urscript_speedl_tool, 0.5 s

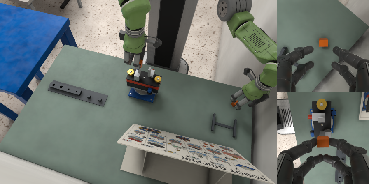R -14 592 463, -1 100 0, -30 0 -95, 17, tips 19 -16 146, 18 17 146, -18 6 143, -18 -5 143. L 439 739 354, 0 100 0, 97 0 26, 38, tips 18 27 146, 18 -27 146, -18 -27 147, -18 27 147. Base. Camera 1603, 0 88 48, 100 1 0

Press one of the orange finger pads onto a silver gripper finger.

speedl(in_tool([0.000, -0.002, 0.013, 0.00, 0.00, 0.00]), a=5) # right
rq_move(251) # right
set_thumb([-0.002, -0.002, 0.002]) # right
set_index([0.000, 0.002, 0.001]) # right
set_middle([0.000, 0.004, 0.001]) # right
set_ring([0.000, 0.000, 0.000]) # right
speedl(in_tool([0.000, 0.000, 0.000, 0.00, 0.00, 0.00]), a=5) # left
rq_move(178) # left
set_thumb([0.000, 0.000, 0.000]) # left
set_index([0.000, 0.000, 0.000]) # left
set_middle([0.000, 0.000, 0.000]) # left
set_ring([0.000, 0.000, 0.000]) # left
set_base([0.000, 0.000, 0.000])
